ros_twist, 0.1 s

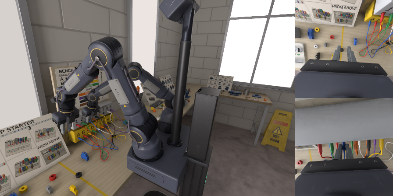R 592 80 179, 36 0 -93, -1 -100 0, 11. L 457 321 263, 26 0 -97, 0 -100 0, 21. Base. Camera -228 684 679, 47 -82 -32, -86 -50 4

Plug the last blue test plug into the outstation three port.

right_twist: {linear: {x: 0.000, y: 0.000, z: 0.000}, angular: {x: 0.00, y: 0.00, z: 0.00}}
right_gripper: {position: 0.026}
left_twist: {linear: {x: -0.003, y: -0.001, z: 0.002}, angular: {x: 0.00, y: 0.00, z: 0.00}}
left_gripper: {position: 0.021}
cmd_vel: {linear: {x: 0.000, y: 0.000}, angular: {z: 0.00}}
